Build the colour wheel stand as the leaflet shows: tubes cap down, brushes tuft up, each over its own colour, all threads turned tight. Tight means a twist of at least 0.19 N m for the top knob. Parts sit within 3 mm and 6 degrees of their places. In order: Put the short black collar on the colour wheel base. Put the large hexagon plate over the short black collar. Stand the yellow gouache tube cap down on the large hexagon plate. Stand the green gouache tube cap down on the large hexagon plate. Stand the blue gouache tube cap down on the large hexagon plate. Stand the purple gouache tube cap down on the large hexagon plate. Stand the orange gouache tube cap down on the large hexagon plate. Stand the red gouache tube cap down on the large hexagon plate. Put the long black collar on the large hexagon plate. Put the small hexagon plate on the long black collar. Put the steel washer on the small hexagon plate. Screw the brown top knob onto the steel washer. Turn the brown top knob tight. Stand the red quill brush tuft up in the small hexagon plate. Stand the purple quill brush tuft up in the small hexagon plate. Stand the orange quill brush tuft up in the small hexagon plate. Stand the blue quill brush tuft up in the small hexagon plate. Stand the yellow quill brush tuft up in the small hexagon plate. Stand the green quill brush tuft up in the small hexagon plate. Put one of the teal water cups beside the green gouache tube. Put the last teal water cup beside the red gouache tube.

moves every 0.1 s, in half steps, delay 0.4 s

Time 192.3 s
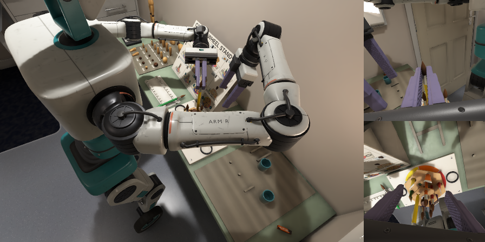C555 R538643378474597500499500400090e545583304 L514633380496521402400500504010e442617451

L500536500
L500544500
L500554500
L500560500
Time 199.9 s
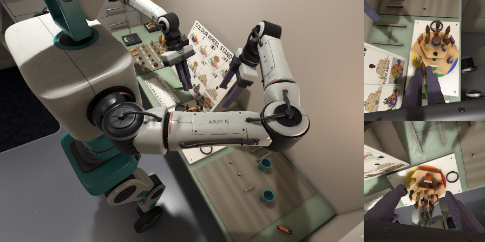C555 R538642378474597500499500400090e545583304 L505653398531585457421498439010e424583469

L509454461446510480500
L507476475464502489500
L502492486479500495500
hold
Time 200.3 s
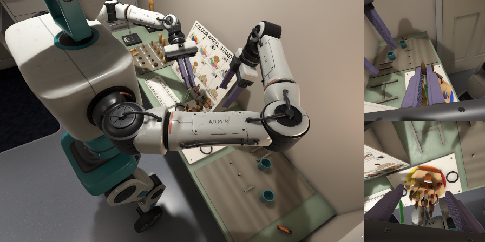C555 R538643378474597500499500400090e545583304 L506637386529545415406500467010e417606470

hold
L499500498500500500500
hold
L500502500
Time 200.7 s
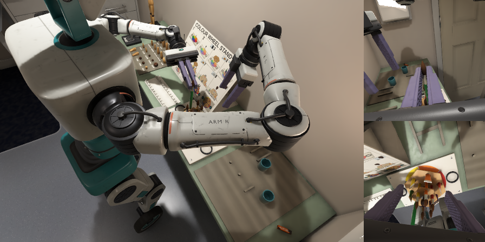C555 R538643378474597500499500400090e545583304 L507633381530521407405500469010e415620466

L500504500
L500508500
L500516500
L502520499499500498500
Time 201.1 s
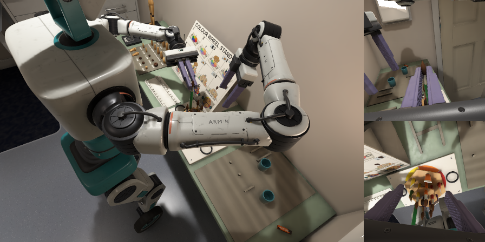C555 R538643378474597500499500400090e545583304 L507633381530521407405500469010e415621466

L502524499
L500526500
L499534498
L500544500
